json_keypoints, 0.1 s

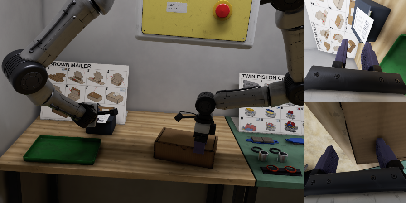R 242 -60 91, 0 1 -100, 99 -10 0, 80. L 314 390 138, 94 9 -34, -34 -3 -94, 30. Base. Camera -938 -27 664, 93 13 -33, 16 -99 6
{"right": {"points": [241.8, -61.1, 210.8, 191.6, -55.2, 90.9, 291.5, -65.5, 90.6]}, "left": {"points": [201.4, 378.8, 178.6, 305.1, 388.9, 113.9, 322.2, 390.5, 161.1]}, "base": [0.0, 0.0, 0.000]}

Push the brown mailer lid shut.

{"right": {"points": [240.9, -61.6, 205.7, 190.4, -55.7, 86.0, 290.1, -66.0, 85.4]}, "left": {"points": [201.0, 378.8, 178.5, 304.6, 388.8, 113.8, 321.8, 390.4, 161.0]}, "base": [0.0, -0.1, 0.000]}
